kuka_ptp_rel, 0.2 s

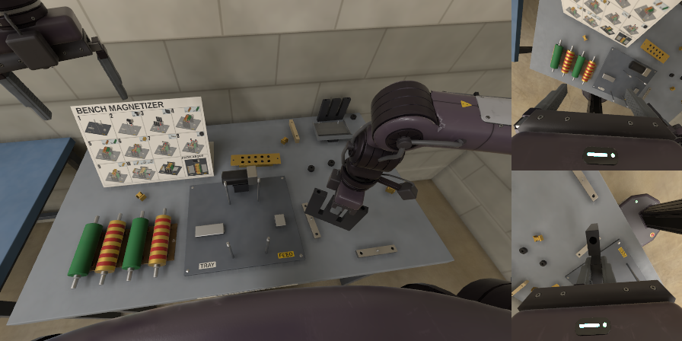R joints 112 65 -112 136 -83 5 -79, 338 -238 1038, 0 0 -100, -85 53 0, 16. L joints 158 29 -141 95 -82 53 153, 468 246 1292, 0 0 -100, 35 -94 0, 110. Torso joints 810. Base. Camera 129 -10 1511, 58 -7 -81, -12 -99 0

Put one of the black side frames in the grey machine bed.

R: PTP_REL {A1 8.60, A2 -9.67, A3 -3.34, A4 2.01, A5 4.99, A6 6.54, A7 4.40}
R: GRIP(0.5)
L: PTP_REL {A1 -0.01, A2 0.11, A3 0.03, A4 0.12, A5 0.05, A6 -0.10, A7 0.09}
